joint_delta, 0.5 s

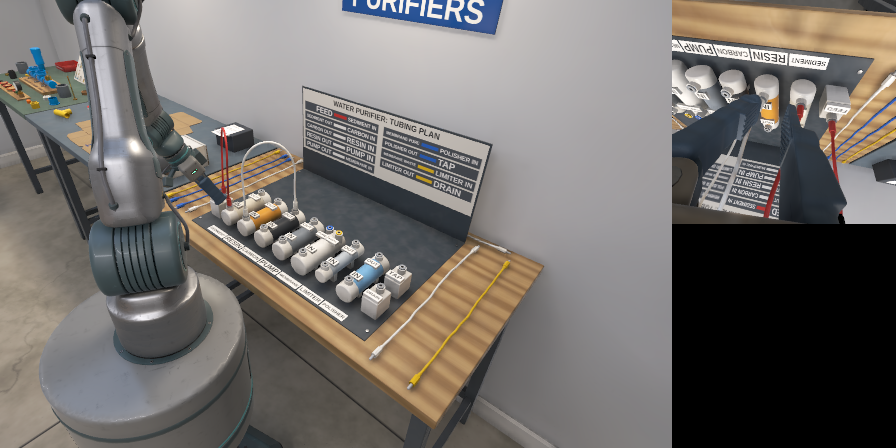R joints -75 24 126 -55 35 118, 261 406 141, 49 -1 -87, -6 100 -5, 30. Torso joints 186. Base. Camera 14 -581 727, 45 68 -57, 85 -53 4

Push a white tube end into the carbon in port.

R641456540686626118500 B500500500
